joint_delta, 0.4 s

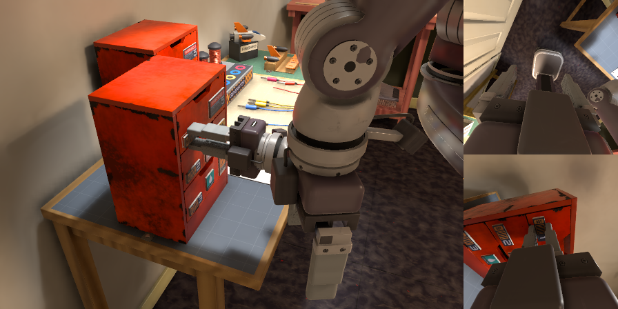R joints -27 50 37 94 52 -91 -89, 546 -143 238, 91 -42 1, -1 0 100, 21. L joints -5 16 20 108 0 36 5, 413 157 270, 0 0 -100, 0 -100 0, 94. Torso joints 828. Base. Camera 513 440 591, -4 -83 -56, -100 6 -1

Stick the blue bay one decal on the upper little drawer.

R462488515521540489518490 L500499500501500500501500 B500500500
